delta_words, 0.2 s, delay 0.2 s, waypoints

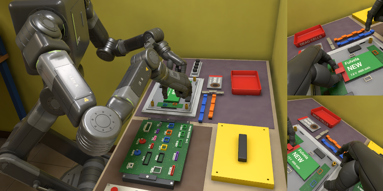R 66 568 903, -2 95 30, 100 0 6, 48, tips 15 5 125, 15 92 125, 6 44 74, -10 40 66, -22 39 60. L 79 610 1065, -7 91 -41, -95 7 30, 2, tips 16 -34 125, 16 -58 126, 7 -45 63, -10 -43 56, -22 -42 51. Base. Camera 636, -5 53 85, 100 10 0

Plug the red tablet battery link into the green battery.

R right 4 near 6 tipaway 0 close 25t500516500i500482500m500500500r500500500l500500500 L down 4 tipleft 1 close 2t501491498i502510497m500500500r500500500l501501500 B500500500
